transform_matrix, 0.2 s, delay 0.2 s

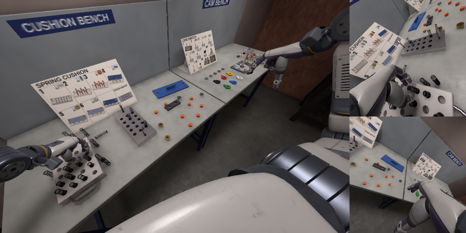R 352 -516 337, 0 0 -100, 100 0 0, 96, tips 15 -12 123, 23 106 124, 6 106 125, -10 41 66, -21 39 60. L 469 246 101, 0 0 -100, -86 50 0, 25, tips 15 -27 124, 24 -67 125, 6 -67 125, -10 -40 66, -22 -39 60. Base. Camera 121 -32 587, 59 -27 -76, -41 -91 0
right matrix: 0.000 1.000 0.000 0.352 1.000 0.000 0.000 -0.516 0.000 0.000 -1.000 0.337; gripper: 0.096; thumb: 0.015 -0.012 0.123; index: 0.023 0.106 0.124; middle: 0.006 0.106 0.125; ring: -0.010 0.041 0.066; little: -0.021 0.039 0.060
left matrix: -0.504 -0.864 0.000 0.469 -0.864 0.504 -0.003 0.246 0.003 -0.001 -1.000 0.101; gripper: 0.025; thumb: 0.015 -0.027 0.124; index: 0.024 -0.067 0.125; middle: 0.006 -0.067 0.125; ring: -0.010 -0.040 0.066; little: -0.022 -0.039 0.060
base: 0.000 0.000 0.000

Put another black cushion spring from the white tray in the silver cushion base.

right ring: -0.010 0.041 0.067
left matrix: -0.504 -0.864 0.000 0.469 -0.864 0.504 -0.003 0.246 0.003 -0.001 -1.000 0.083; gripper: 0.019; thumb: 0.015 -0.031 0.124; index: 0.024 -0.062 0.125; middle: 0.007 -0.063 0.125; little: -0.021 -0.039 0.060
